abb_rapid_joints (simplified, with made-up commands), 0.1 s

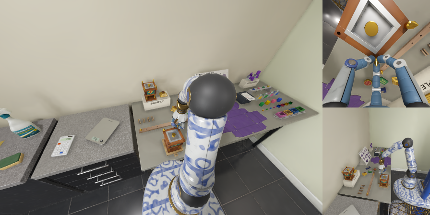R joints 7 12 -11 124 6 44 -32, 405 -98 155, 1 3 -100, 98 18 2, 6, tips 0 -12 146, 10 5 146, -9 6 145. Torso joints 582. Base. Camera 18 129 759, 68 -19 -70, -27 -96 0
MoveAbsJ [7.3,12.5,-10.9,123.7,5.9,44.2,-32.3], v10, fine, tool0;
g_MoveTo 6.4;
Set_thumb [0.0,-11.6,145.8];
Set_index [9.7,5.4,145.8];
Set_middle [-9.3,5.7,145.4];
Set_torso [581.9];
Set_base [0.0,0.0,0.0];

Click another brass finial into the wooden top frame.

MoveAbsJ [7.2,12.3,-10.9,123.6,5.8,44.4,-32.3], v10, fine, tool0;
g_MoveTo 0.0;
Set_thumb [0.0,-4.4,142.8];
Set_index [-0.6,-0.8,140.1];
Set_middle [-0.1,0.4,140.6];
